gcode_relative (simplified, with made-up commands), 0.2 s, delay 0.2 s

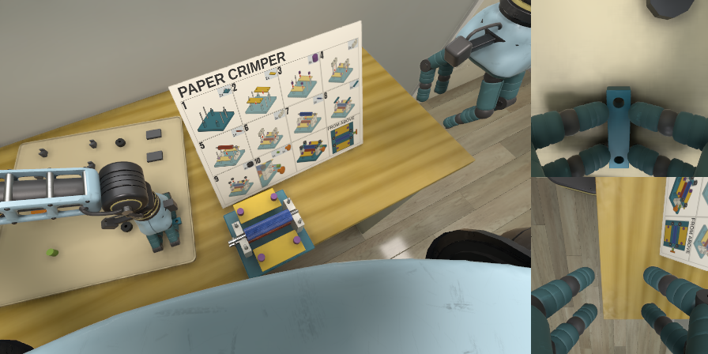R 323 -342 305, 0 0 -100, 97 24 0, 40, tips 19 -28 131, 19 28 131, -19 28 131, -19 -28 132. L 333 173 -2, 0 0 -100, 99 12 0, 12, tips 19 13 108, 19 -15 108, -19 -14 108, -19 14 108. Base. Head -13 63. Camera 114 -15 601, 44 -10 -89, -22 -98 0

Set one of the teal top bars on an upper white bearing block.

T1 G91 G1 X0.0 Y0.0 Z0.0 A0.0 B0.0 C0.0 S39.6
T2 G91 G1 X-11.2 Y-21.4 Z22.8 A0.0 B0.0 C-12.8 S0.0
